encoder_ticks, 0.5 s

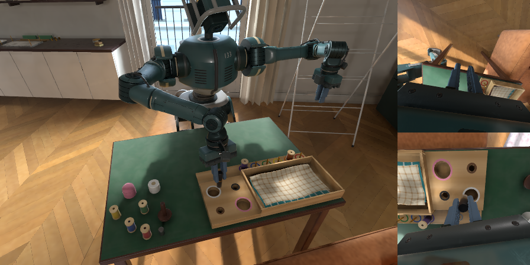R joints 100 25 -105 81 -87 74 43, 566 -108 101, 19 4 -98, 22 -98 1, 18. L joints 110 93 -91 119 98 -106 -62, 320 424 185, 1 1 -100, 100 1 1, 16. Torso joints 286. Base. Camera 1037 -274 666, -78 16 -61, 23 97 -3
3185,2334,859,2967,1056,2884,2534,18,3295,3102,1015,3407,3163,837,1346,16,286,0,0,2048

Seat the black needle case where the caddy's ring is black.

3158,2238,872,2913,1052,2872,2506,16,3295,3102,1015,3407,3163,837,1346,16,286,0,0,2048
